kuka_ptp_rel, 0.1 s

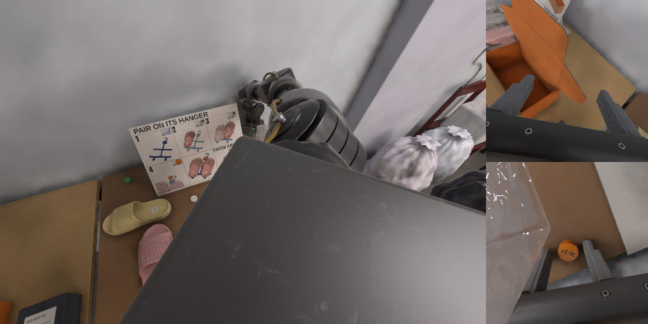R joints 38 65 -73 39 -54 11 125, 330 -734 818, 0 0 -100, 87 49 0, 46. L joints 27 -5 5 117 -28 -88 -161, 642 216 1156, 82 -5 -58, -6 -100 0, 91. Torso joints 890. Base. Head -66 53. Camera 81 -68 1578, 25 -55 -80, -91 -41 0

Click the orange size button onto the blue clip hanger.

R: PTP_REL {A1 0.14, A2 -0.20, A3 -0.12, A4 -0.37, A5 -0.04, A6 0.09, A7 -0.14}
L: PTP_REL {A1 0.02, A2 0.05, A3 -0.06, A4 -0.06, A5 0.01, A6 0.03, A7 0.06}
